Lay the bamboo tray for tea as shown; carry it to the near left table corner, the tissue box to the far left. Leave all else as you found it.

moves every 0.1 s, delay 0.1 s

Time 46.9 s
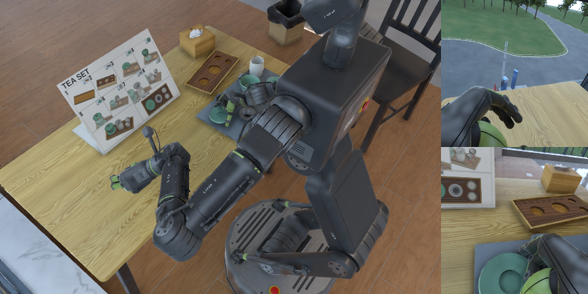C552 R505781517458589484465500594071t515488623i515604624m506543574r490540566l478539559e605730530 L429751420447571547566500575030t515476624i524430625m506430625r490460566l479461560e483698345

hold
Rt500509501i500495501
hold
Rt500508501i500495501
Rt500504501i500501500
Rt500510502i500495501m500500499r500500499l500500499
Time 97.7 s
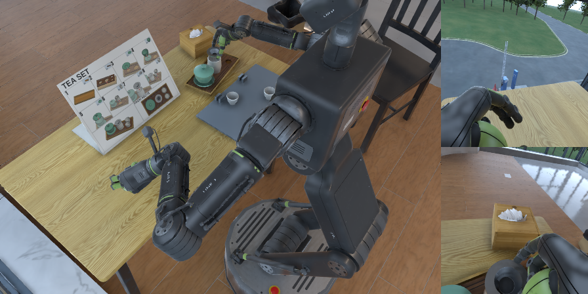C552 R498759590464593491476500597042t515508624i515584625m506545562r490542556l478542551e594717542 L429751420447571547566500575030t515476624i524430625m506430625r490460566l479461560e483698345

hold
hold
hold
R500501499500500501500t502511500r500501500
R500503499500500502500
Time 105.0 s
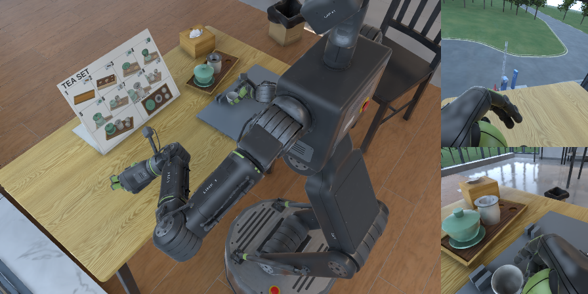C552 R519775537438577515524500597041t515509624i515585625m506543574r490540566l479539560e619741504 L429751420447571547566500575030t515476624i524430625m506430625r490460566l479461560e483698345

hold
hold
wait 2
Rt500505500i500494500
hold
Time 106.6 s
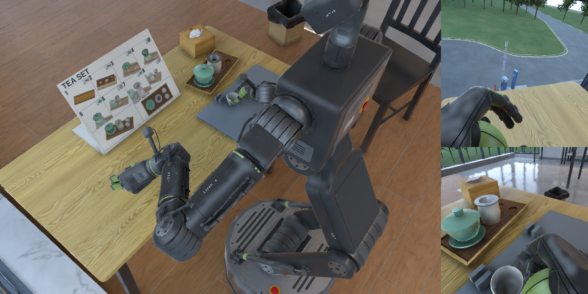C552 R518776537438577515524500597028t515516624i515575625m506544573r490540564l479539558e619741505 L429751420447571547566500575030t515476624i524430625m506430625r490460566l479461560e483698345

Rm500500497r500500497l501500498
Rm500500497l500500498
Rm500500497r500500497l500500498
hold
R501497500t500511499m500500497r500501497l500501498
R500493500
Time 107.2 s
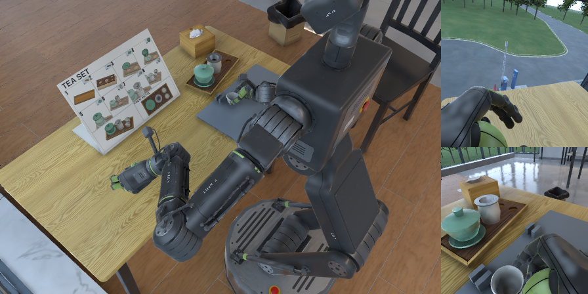C552 R518776537438577515524500597028t515517624i515575625m506544567r490540560l479540554e619741505 L429751420447571547566500575030t515476624i524430625m506430625r490460566l479461560e483698345

R500486502m500500497l500501498
R500478504500499500500m500501498r499501498
R500468509
R499462515500498500500e496494519
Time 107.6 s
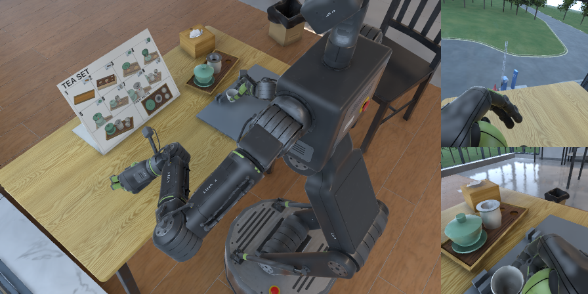C552 R518770538438577515524500597028t515517624i515574625m506544564r490541557l478541552e618740506 L429751420447571547566500575030t515476624i524430625m506430625r490460566l479461560e483698345

R497464523500496500500
R495470531500495500500t501512498m500501499r500502499l500501499
R494480538500494500500
R493489544500494500500
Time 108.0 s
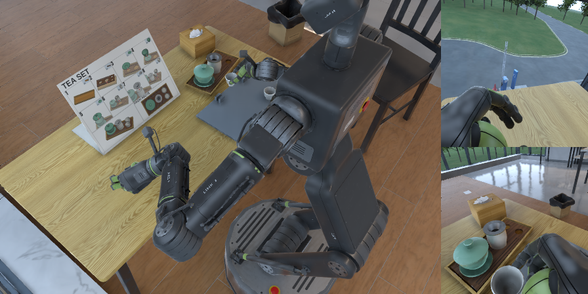C552 R516755547437577512519500598028t515517624i515574625m506545563r490542556l478541551e616737516 L429751420447571547566500575030t515476624i524430625m506430625r490460566l479461560e483698345

R493495547500493500500e500483529
R493498548500493500500e499482528
R493499550500493500500e497482526
R492500550501493500500e494482523
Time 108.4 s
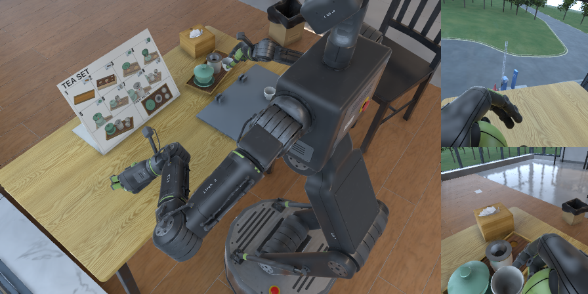C552 R512752567436577505509501600028t515517624i515575625m506546563r490543556l478542551e615730528 L429751420447571547566500575030t515476624i524430625m506430625r490460566l479461560e483698345

R492500549501493501500e491482522
R492500549500492500500
R492501549500493500500
R492501548500493500500
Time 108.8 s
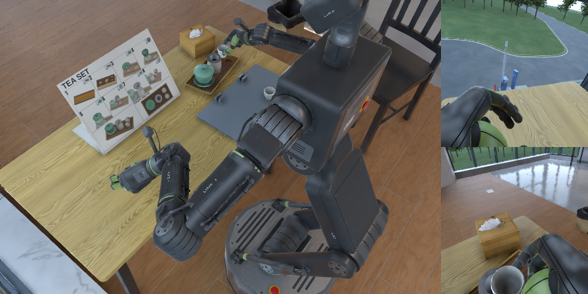C552 R507752589436577498497501600028t515517624i515575625m506546563r490543556l478542551e611722538 L429751420447571547566500575030t515476624i524430625m506430625r490460566l479461560e483698345

R493506543501494500500
R494512536501495500500
R496523524500496500500
R499530514501498500500
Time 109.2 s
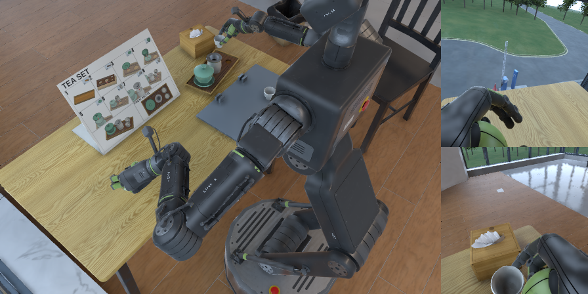C552 R503755607436577492488501599028t515517624i515575625m506546563r490543556l478542551e601715545 L429751420447571547566500575030t515476624i524430625m506430625r490460566l479461560e483698345

R500533505
R500529500
R500520499
R501511498
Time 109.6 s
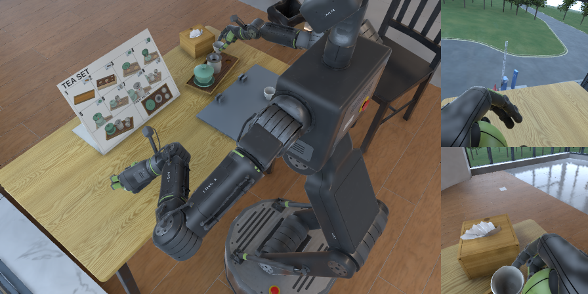C552 R503768612436577491486500599028t515517624i515575625m506546563r490543556l478542551e594716543 L429751420447571547566500575030t515476624i524430625m506430625r490460566l479461560e483698345

R501503499
hold
hold
hold
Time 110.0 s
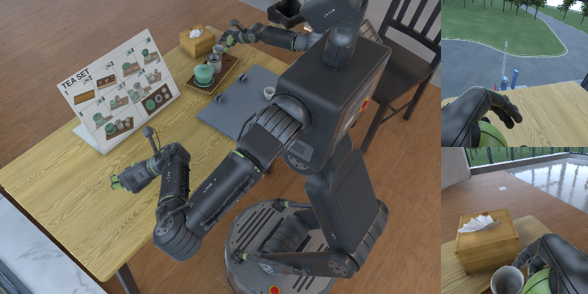C552 R503771611436577491486500599028t515517624i515575625m506546563r490543556l478542551e593717542 L429751420447571547566500575030t515476624i524430625m506430625r490460566l479461560e483698345

hold
hold
R501498498
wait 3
R500501500500500502500
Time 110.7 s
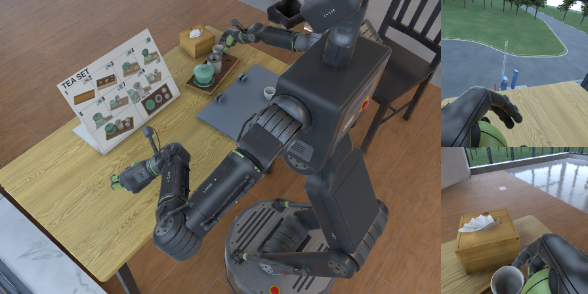C552 R503771611437577491486500599028t515517624i515575625m506546563r490543556l478542551e593717542 L429751420447571547566500575030t515476624i524430625m506430625r490460566l479461560e483698345

R500504500500500503500
R500507499500500504500
R500508499501500505500
R501507499
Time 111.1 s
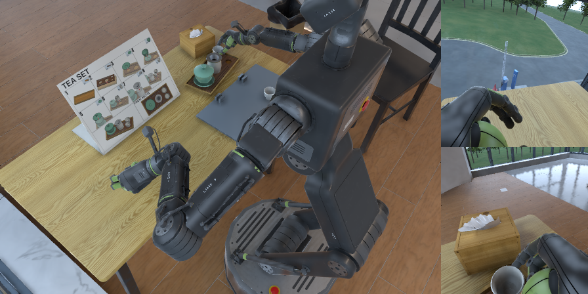C552 R502773611434574491486500599028t515517624i515575625m506546563r490543556l478542551e592717542 L429751420447571547566500575030t515476624i524430625m506430625r490460566l479461560e483698345

R501506500
R501505500
R501504499
R501503499
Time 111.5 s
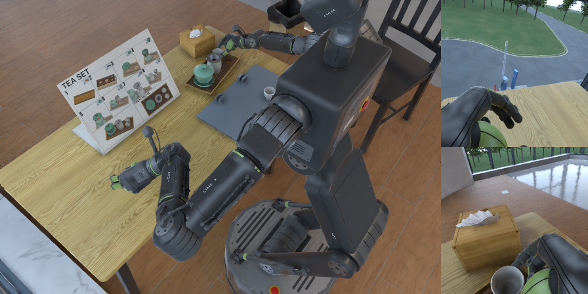C552 R502776611432573491486499599028t515517624i515575625m506546563r490543556l478542551e590718541 L429751420447571547566500575030t515476624i524430625m506430625r490460566l479461560e483698345

R501503499t499511498
hold
hold
R501503499t498508499i501491499
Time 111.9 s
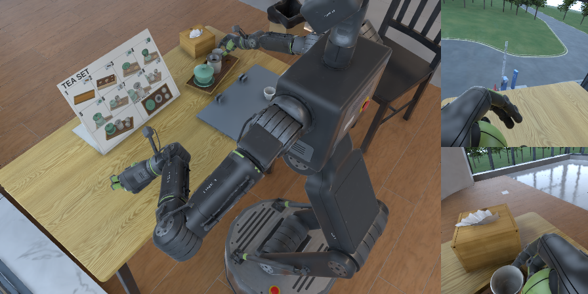C552 R502777611431572492486498599028t516517624i515575625m506546563r490543556l478542551e590717541 L429751420447571547566500575030t515476624i524430625m506430625r490460566l479461560e483698345

Rt499503500i500497500
Rt500499500i500501500
Rt500497500i500503500
Rt500495500i500505500
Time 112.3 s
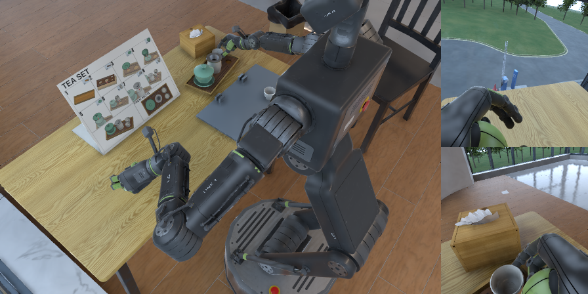C552 R502777611432572492486499599029t516517624i515575625m506546563r490543556l478542551e589717541 L429751420447571547566500575030t515476624i524430625m506430625r490460566l479461560e483698345

Rt500493500i500508500m500499505r500498504l500498504
Rt499496500i500506500m500498507l500499503
Rm500498507r500498507l501498506
Rm500499507r500500504
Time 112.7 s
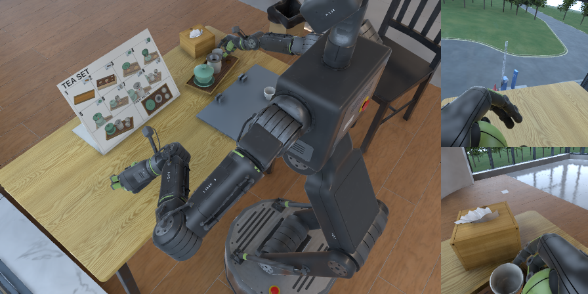C552 R502778611432573492486499599038t516511624i515583625m506544567r490542559l478541553e589718541 L429751420447571547566500575030t515476624i524430625m506430625r490460566l479461560e483698345

Rr500500502l500500503
Rr500500502l500500502
Rr500500502l500500502
Rl501499502
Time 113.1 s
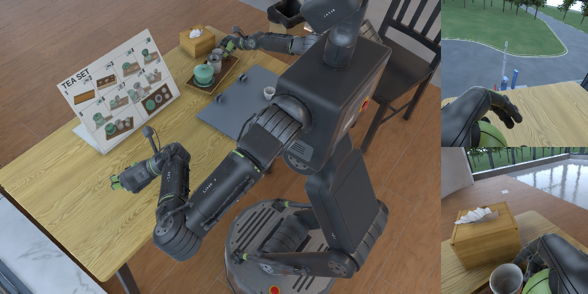C552 R502778611432573492486499599038t515510624i515583625m506543574r490541564l478540558e589718541 L429751420447571547566500575030t515476624i524430625m506430625r490460566l479461560e483698345

Rm500500501r500500502
hold
R501498499r500499501
R501496499r500499501
R503493500
R506486500
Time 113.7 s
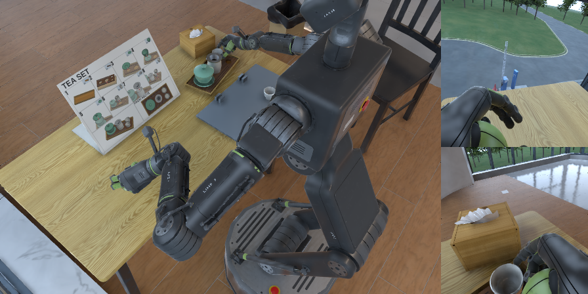C552 R502777611432573492486499599038t515510624i515583625m506543574r490540566l479539559e590718541 L429751420447571547566500575030t515476624i524430625m506430625r490460566l479461560e483698345

R509480498
R514477493500499500500
R517477489500497500500e534496504
R512485492
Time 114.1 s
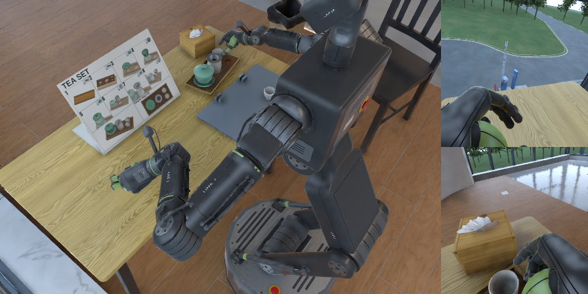C552 R506770610432573491486498599038t515510624i515583625m506543574r490540566l479539559e599718542 L429751420447571547566500575030t515476624i524430625m506430625r490460566l479461560e483698345

hold
hold
hold
R513496485499497500500t500498500i500502500
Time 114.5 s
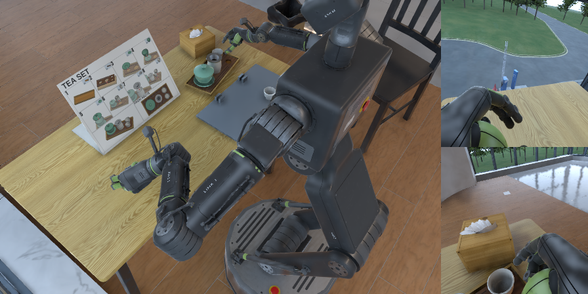C552 R509766609432573490484498599038t515510624i515583625m506543574r490540566l479539559e604717543 L429751420447571547566500575030t515476624i524430625m506430625r490460566l479461560e483698345

R527494470500493500500
R534496463500492499500
R533498461500491499500
R532500460499491499500
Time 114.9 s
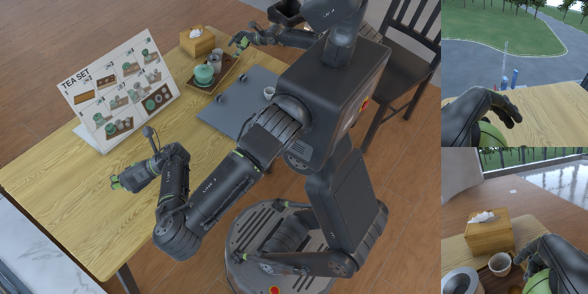C552 R518765598434574485476498597041t515509624i515585625m506543574r490540566l479539559e619716541 L430751420447571547566500575030t515476624i524430625m506430625r490460566l479461560e483698345

R533500459499491499500
R533499459500490500500
R533500459500490500500
R533500459499491499500
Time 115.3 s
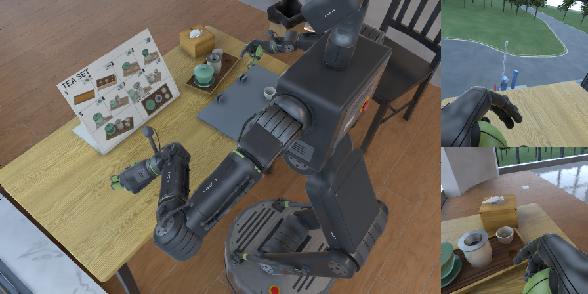C552 R532765581438575477463499593041t515509624i515585625m506543574r490540566l479539559e638709539 L429751420447571547566500575030t515476624i524430625m506430625r490460566l479461560e483698345

R533499459499491499500
R532499459500490499500
R531499461500491499500
R529499464499492499500
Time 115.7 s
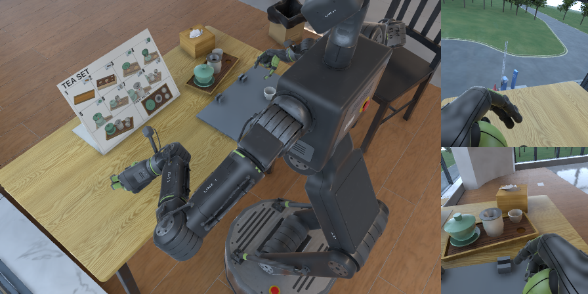C552 R547766564443576469451499587041t515509624i515585625m506543574r490540566l479539559e651698536 L430751420447571547566500575030t515476624i524430625m506430625r490460566l479461560e483698345

R525500469499493500500
R517500478500494500500
R510499488
R505499495
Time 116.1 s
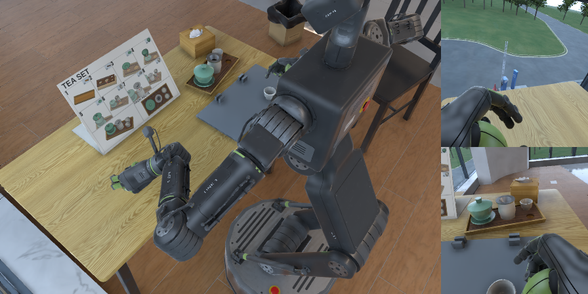C552 R558766551447576463442500582041t515509624i515585625m506543574r490540566l479539559e659690532 L430751420447571547566500575030t515476624i524430625m506430625r490460566l479461560e483698345

hold
R500499499500499500500
hold
R500500500
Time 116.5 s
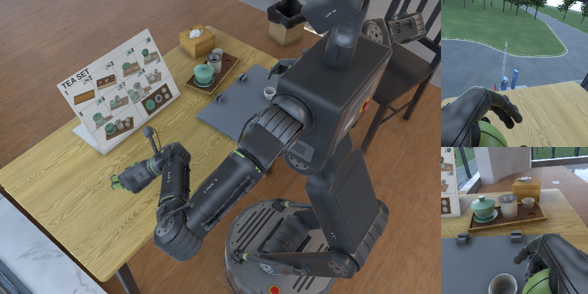C552 R559766549448576462441500581041t515509624i515585625m506543574r490540566l479539559e660689532 L430751420447571547566500575030t515476624i524430625m506430625r490460566l479461560e483698345

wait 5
R500500500
hold
hold
hold
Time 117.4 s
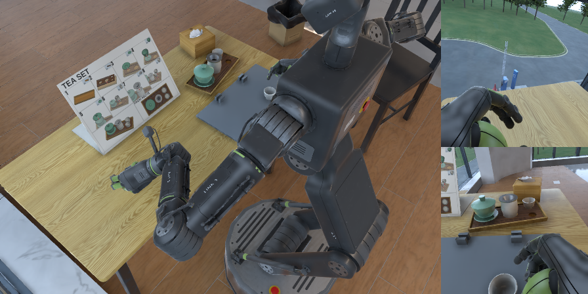C552 R559766549448576462441500581041t515509624i515585625m506543574r490540566l479539559e660689532 L430751420447571547566500575030t515476624i524430625m506430625r490460566l479461560e483698345

R498503499
R496508499
R495513499
R494516497
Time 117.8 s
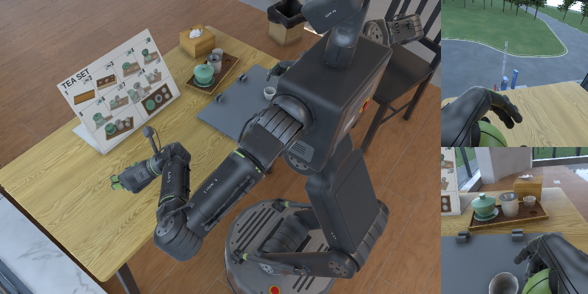C552 R558769549448576462441500581041t515509624i515585625m506543574r490540566l479539559e659691532 L430751420447571547566500575030t515476624i524430625m506430625r490460566l479461560e483698345

R494516497
R495513497
R497508498
R498505498
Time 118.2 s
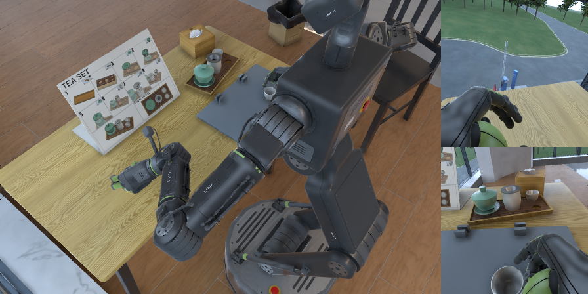C552 R556775548448576462441500581041t515509624i515585625m506543574r490540566l479539559e656698531 L430751420447571547566500575030t515476624i524430625m506430625r490460566l479461560e483698345

hold
hold
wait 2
Rt500506500i500495500
hold
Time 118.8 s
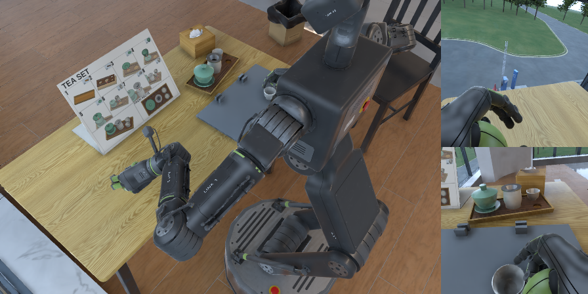C552 R555776548448576462441500581041t515509624i515585625m506543574r490540566l479539559e656699530 L430751420447571547566500575030t515476624i524430625m506430625r490460566l479461560e483698345

Ri500495500
Rt500504500i500495500
Ri500495500
Rt500503500i500495500
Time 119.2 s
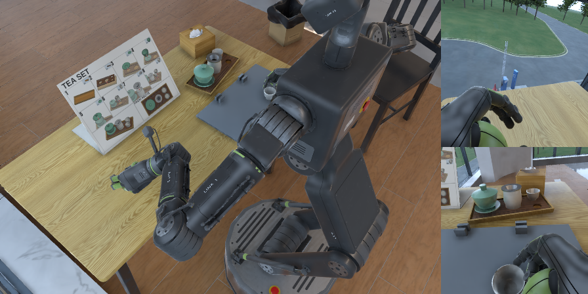C552 R555776548448576462441500581032t515515624i515579625m506543574r490540566l479539559e656699530 L430751420447571547566500575030t515476624i524430625m506430625r490460566l479461560e483698345

Rt500503500i500495500
Rt500499500i500499500
Rt501504500i501496500m500500499r500500499
Rt501509499i501492499m500500497r500500497l500500498
Rt501512498i501489498l501500497
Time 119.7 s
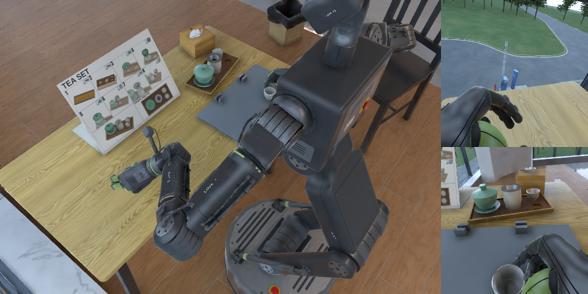C552 R555776548448576462441500581029t515515624i515576625m506543574r490540566l479539559e656699530 L430751420447571547566500575030t515476624i524430625m506430625r490460566l479461560e483698345

Rm500500497r500500497
Rt500512499i501488498m500500497r500500497l501501497
Rm500500497r500500497
Rm500500497r500500497l500500498
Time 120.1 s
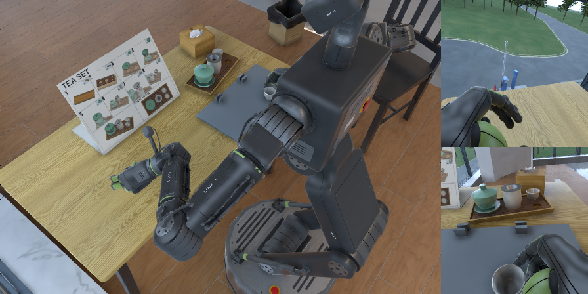C552 R555776548448576462441500581027t515517624i515575625m506543570r490540562l479539556e656699530 L430751420447571547566500575030t515476624i524430625m506430625r490460566l479461560e483698345

Rt501512498m500500497r500500497l500500498
hold
R500498500m500500497r500501497l500501498
R500496500
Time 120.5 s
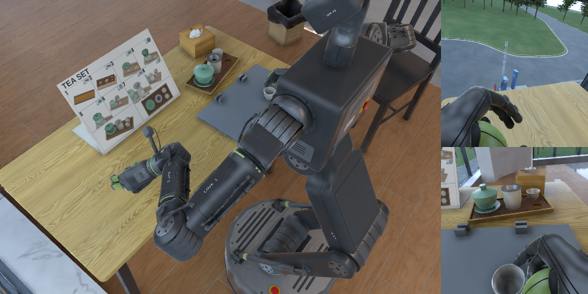C552 R555776548448576462441500581027t515518624i515575625m506543567r490540559l479540553e656699530 L430751420447571547566500575030t515476624i524430625m506430625r490460566l479461560e483698345

R500491501500501500500
R498485504m500501498r500501499l500501499
R493482510500504500500
R487483519500507499500
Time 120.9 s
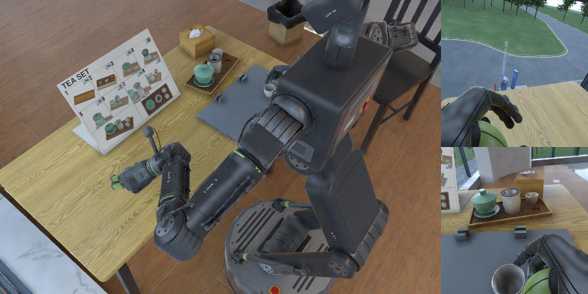C552 R554771549447576463442500582027t515518624i515575625m506544564r490541557l478541552e657697531 L430751420447571547566500575030t515476624i524430625m506430625r490460566l479461560e483698345

R481488528500510500500m500501499r499501499e489515502
R474494536500513500500
R471498539500514500500
R471499540501514500500
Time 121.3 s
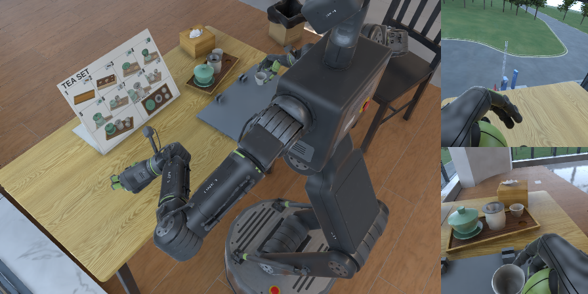C552 R544767563442576472457501590028t515518624i515575625m506545563r490542556l478541551e652704531 L430751420447571547566500575030t515476624i524430625m506430625r490460566l479461560e483698345

R471499541501515500500
R471499541501515500500
R471499541501515499500
R470499541500515499500e452524503
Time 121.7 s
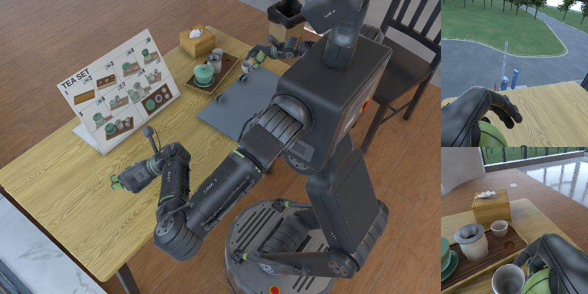C552 R531767581437576486478500597028t515518624i515575625m506545563r490542556l478541551e637719530 L430751420447571547566500575030t515476624i524430625m506430625r490460566l479461560e483698345

R471499540500515500500e450518504
R473500538501515500500e450514502
R477502532501513500500
R484505524501509500500
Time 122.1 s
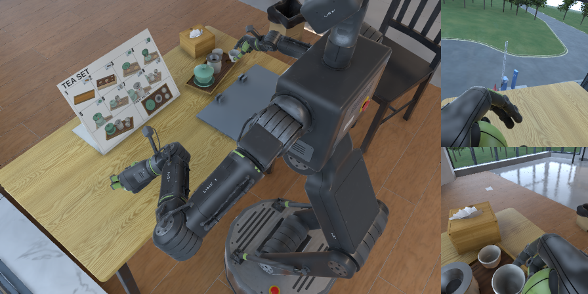C552 R518768598435576499500501600028t515518624i515575625m506545563r490542556l478541551e616728531 L429751420447571547566500575030t515476624i524430625m506430625r490460566l479461560e483698345

R491507515501506499500
R497506506
R500504501
hold
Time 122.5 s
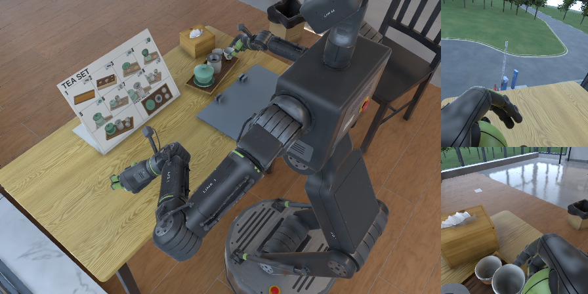C552 R514771604436577504507501600028t515518624i515575625m506545563r490542556l478541551e604729531 L429751420447571547566500575030t515476624i524430625m506430625r490460566l479461560e483698345

hold
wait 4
R502498500
hold
hold
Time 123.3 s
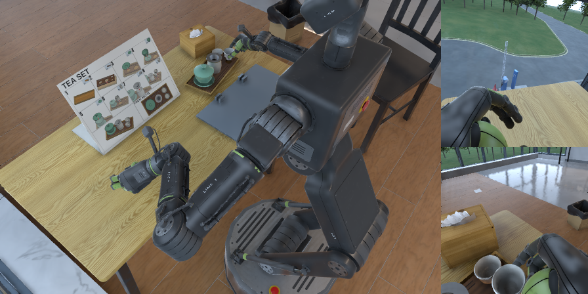C552 R514771604436577504507500600028t515518624i515575625m506545563r490542556l478541551e604729530 L429751420447571547566500575030t515476624i524430625m506430625r490460566l479461560e483698345

hold
R500501499
R500503499
R500505499
R500507499
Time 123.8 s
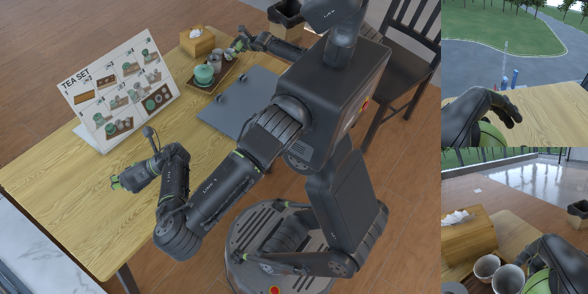C552 R514772604436577504507500600028t515518624i515575625m506545563r490542556l478541551e604729530 L429751420447571547566500575030t515476624i524430625m506430625r490460566l479461560e483698345

R500508499
R500506499
R501505500
R501504500
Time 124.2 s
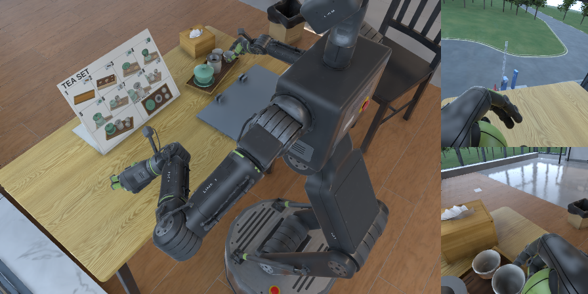C552 R514775604436577504507500600028t515518624i515575625m506545563r490542556l478541551e603730529 L429751420447571547566500575030t515476624i524430625m506430625r490460566l479461560e483698345

R501503500
R501502499
hold
hold
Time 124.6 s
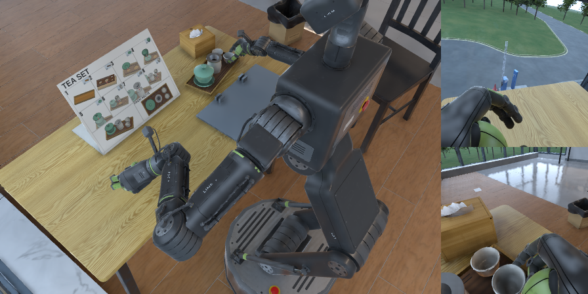C552 R514777604436577504507500600028t515518624i515575625m506545563r490542556l478541551e602730529 L429751420447571547566500575030t515476624i524430625m506430625r490460566l479461560e483698345

hold
Rt501506499i501494499
Rt499500500i500499500
Rt500498500i500502500
Rt500496500i500504500
Rt501494500i500507500m500499503r500499502l500499502
Ri500507500m500499506r501497503l500499504
Ri500504500r500499506l500499503
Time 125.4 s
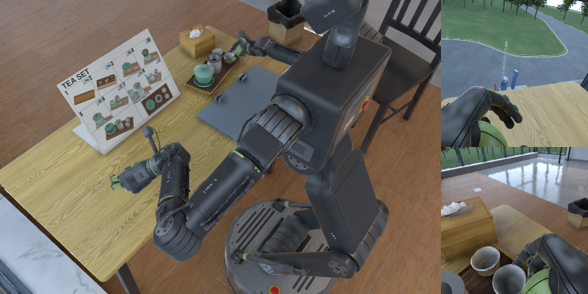C552 R514777604436577504507500600034t515514624i515579625m506545563r490542556l478541552e602731529 L429751420447571547566500575030t515476624i524430625m506430625r490460566l479461560e483698345

Rt500499500m500500506l501499505
Rm500500506r500499503l501499504
Rr500500502l501499504
Rr500500502
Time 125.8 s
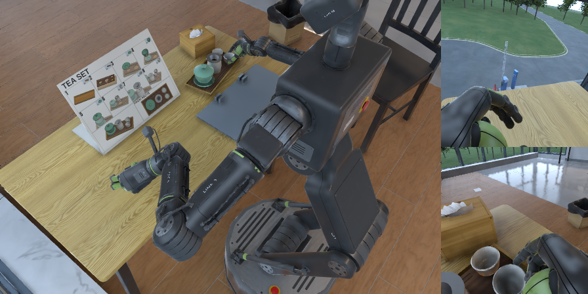C552 R514777604436577504507500600039t515510624i515583625m506544571r490540562l478540557e602731529 L429751420447571547566500575030t515476624i524430625m506430625r490460566l479461560e483698345

Rm500500501r500501503
Rr500500502
R501498500r500500502
R502496500
R503492500
